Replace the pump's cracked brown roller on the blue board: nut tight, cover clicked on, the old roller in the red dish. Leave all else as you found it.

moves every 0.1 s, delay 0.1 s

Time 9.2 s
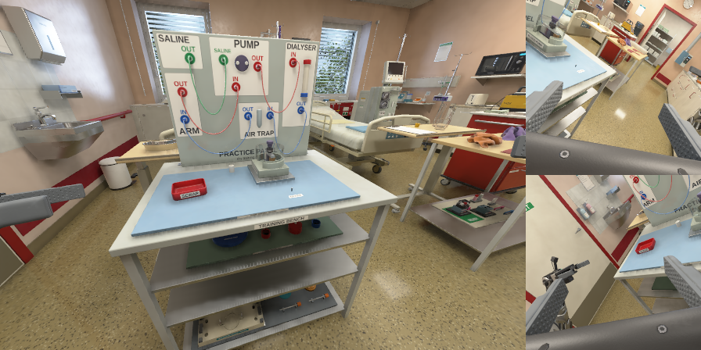C525 R554505280419507559556540572110e624568238 L443528294581507558557469424110e390586226 E497526

hold
R500499500 L500499500
R500495500e500495500 L500495500e500495500
R500490500e500490500 L500489500e500489500
R500485500e499485500 L500485500e501484499
R500481500e500481500 L500481500e501481500
R500476500e501476500 L500477500e499477501
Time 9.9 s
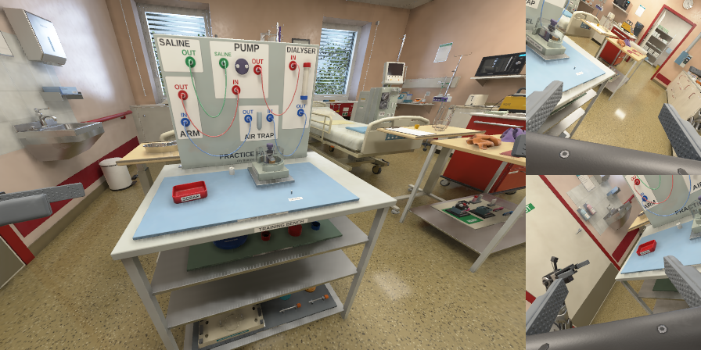C525 R554505280419507559556540572110e624568238 L443527294581507558557469424110e389586226 E497526

R500473500e503471501 L500473500e496474503
R500475500e502475500 L500475500e497476502
R500479500e500479500 L500479500e500479500
R500480500e499481500 L500480500e501480499
R500479500e500480500 L500479500e501479500
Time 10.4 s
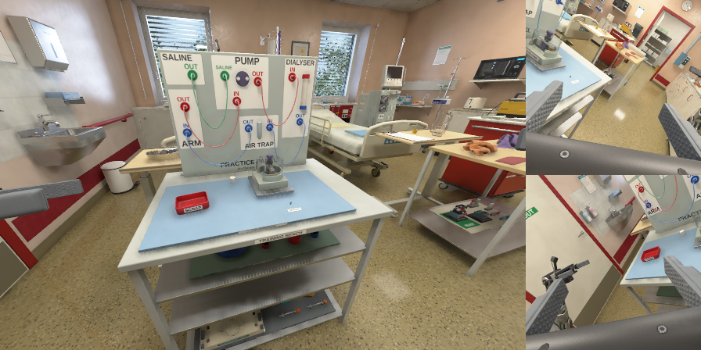C525 R554504280419507559556539572110e625566238 L443526294581507558557469424110e388584227 E497526

R500479500e500479500 L500479500e500479500
R500480500e500480500 L500480500e500480500
R500480500e500480500 L500480500e500480500
R500480500e500480500 L500480500e501480500
R500479500e500480500 L500480500e500480500
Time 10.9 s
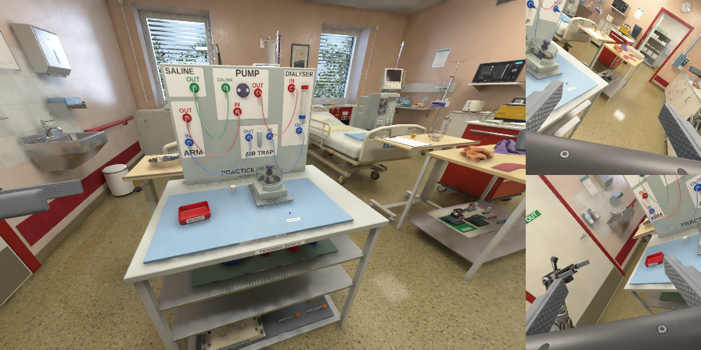C525 R554504280419507559556539572110e625566238 L443526294581507558557469424110e388584227 E497526

R500481500e500481500 L500481500e501481499
R500480500e500481500 L500480500e500480500
R500480500e500480500 L500480500e500480500
R500480500e500480500 L500480500e500480500
R500481500e499481500 L500481500e501481499
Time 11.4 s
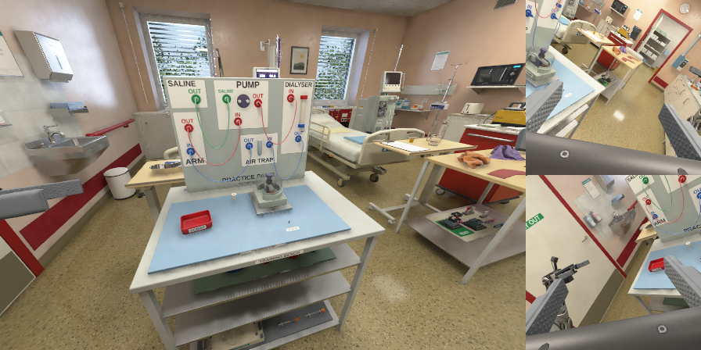C525 R554504280419507559556539572110e625566238 L443526294581507558557469424110e388584227 E497526

R500479500e500480500 L500479500e500479500
R500479500e500479500 L500479500e500479500
R500479500e500479500 L500479500e500479500
R500481500e499481500 L500481500e501481499
R500484500e498485500 L500484500e503483498
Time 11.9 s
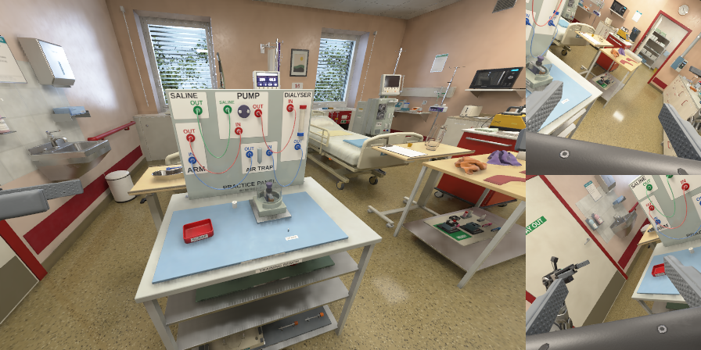C525 R554504280419507559556540572110e625566238 L443526294581507558557469424110e388584227 E497526

R500488500e497490499 L500488500e505488498
R500493500e498494499 L500493500e503493499
R500498500
hold
hold
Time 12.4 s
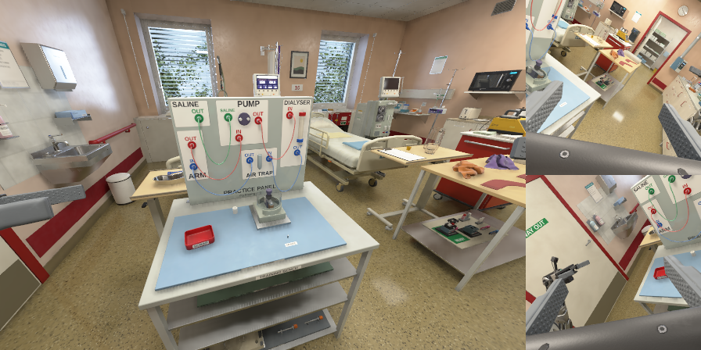C525 R554506280419507559556540572110e624568238 L443528294581507558557469424110e390586226 E497526

hold
hold
B500500498
B501500492
B501500483
B502500473
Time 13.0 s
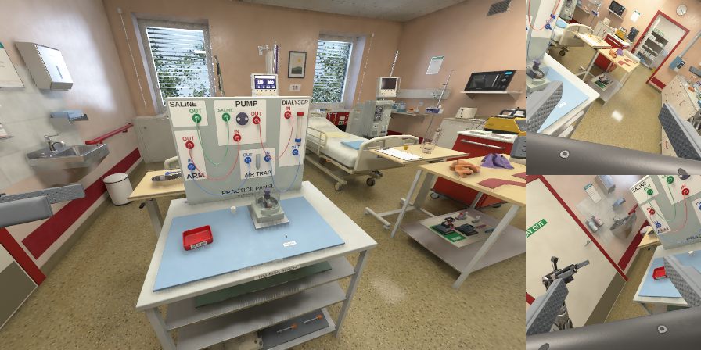C525 R554505280419507559556539572110e624568239 L443528294581507558557469424110e390586226 E497526

B503500463
R501500500 L501500501 B503500454
B503500446
B504500440
B505500434
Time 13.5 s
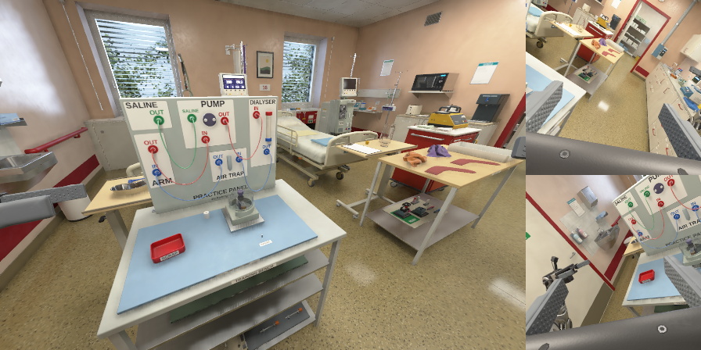C525 R554506280420507559556539572110e623568241 L443528295581507558557469424110e389586224 E497526

R500500500 B505499428
B506499424
B506500422
B506500420
B505499420
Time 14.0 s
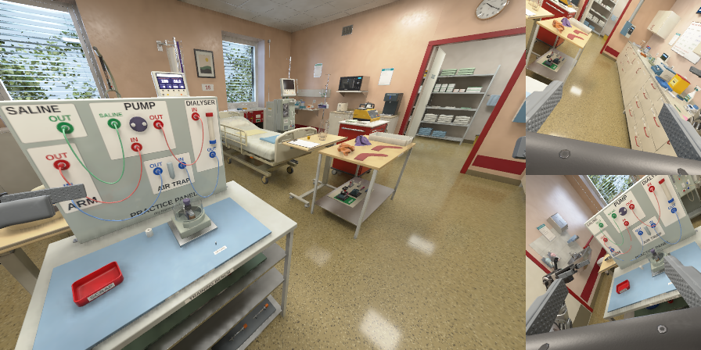C525 R554506280420507559556540572110e623568241 L443528295581507558557469424110e389586223 E497526

B505499421
B505500423
B505500426
B505500430
B505500436
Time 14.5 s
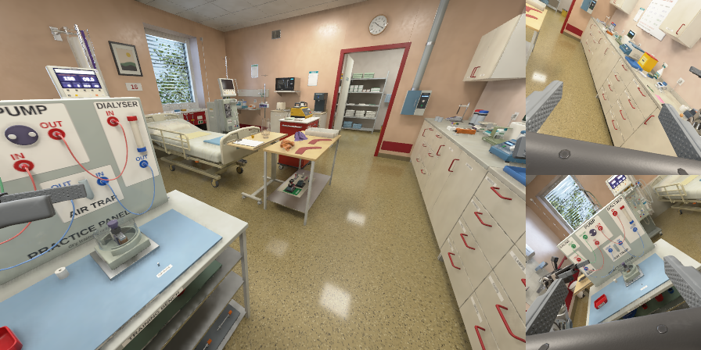C525 R554505280420507559556539572110e623568241 L443528295581507558557469424110e390586223 E497526

B504500442
B504500450
B503500458
B502500467
B502499476
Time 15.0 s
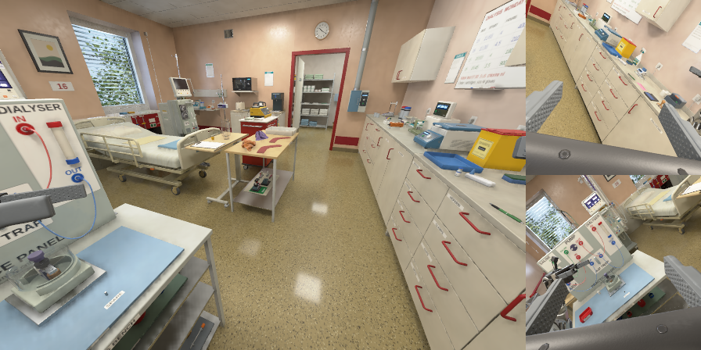C525 R554506280420507559556540572110e624568239 L443528295581507558557469424110e389586225 E497526

R499500500 L499500499 B501500486
B501500496
B503500506
B506500516
L500500501 B510500526
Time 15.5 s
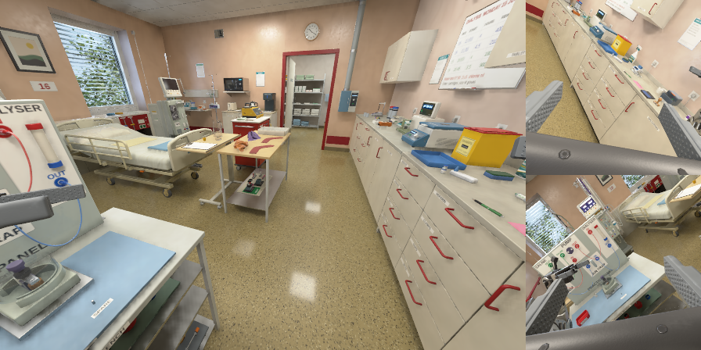C525 R554505280419507559556539573110e624568237 L443528294581507558557469424110e390586227 E497526

R499500501 L499500500 B515500535
B519501543
B522501551
R499500501 B525501558
B527502565
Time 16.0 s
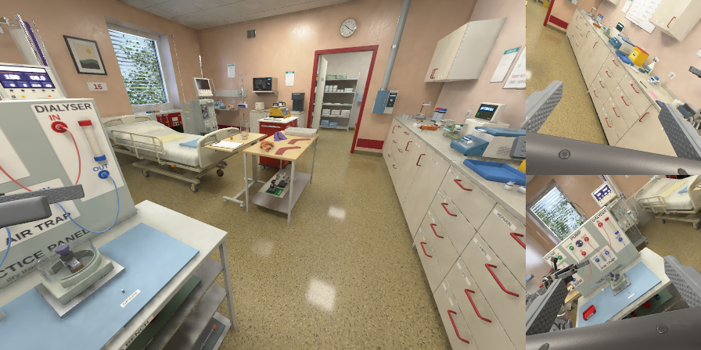C525 R554505280419507559556540573110e624568234 L442528294581507558557469424110e390586228 E497526

R500500501 B529502570
L499500500 B531502574
B533502578
B534503580
B534503581
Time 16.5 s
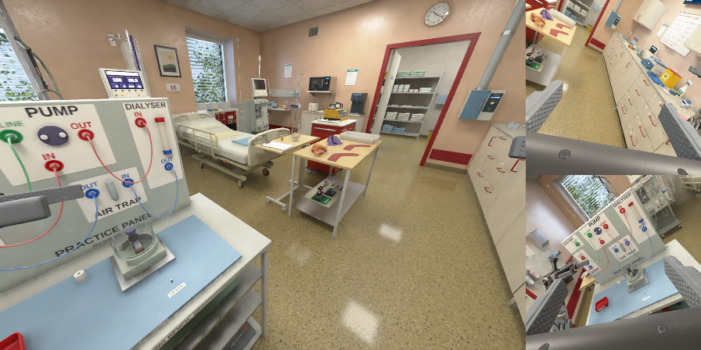C525 R554506280419507559556540573110e625568232 L442528294581507558557469424110e390586228 E497526

B534503580
B533502579
B532502576
B531502572
B529502567
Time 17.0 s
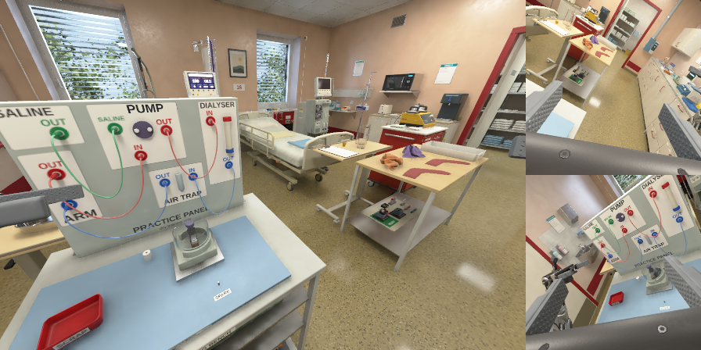C525 R554506280419507559556540573110e625568233 L442528294581507558557469424110e390586228 E497526

B526502562
B522501555
B519501547
B516500538
B513500530
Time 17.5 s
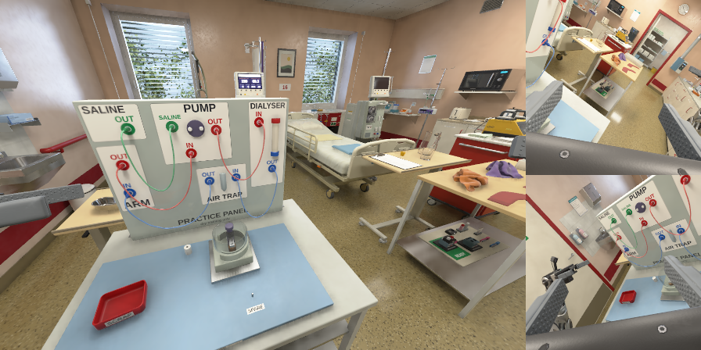C525 R554505280419507559556540573110e624568235 L442528294581507558557469424110e390586227 E497526

B509500520
L501500500 B505500511
R501500498
hold
hold
